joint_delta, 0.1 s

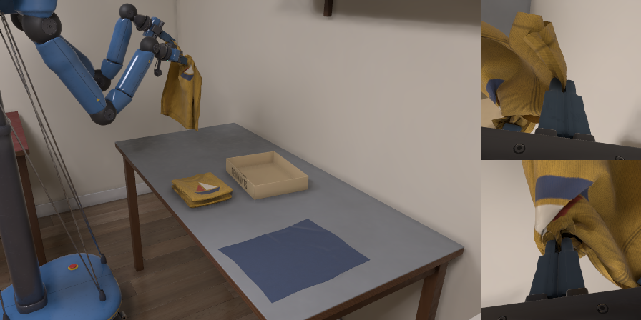R joints -16 22 118 11 -73 -8, 652 -10 1255, 82 43 -37, -46 89 0, 4. L joints -13 37 122 -9 -103 -83, 650 113 1327, 83 -5 -56, 56 2 83, 3. Torso joints 774. Base. Camera -100 -1728 1553, 48 79 -38, 86 -52 1

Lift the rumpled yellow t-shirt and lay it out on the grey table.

R500500499500501500540 L500500500500500500497 B500500500
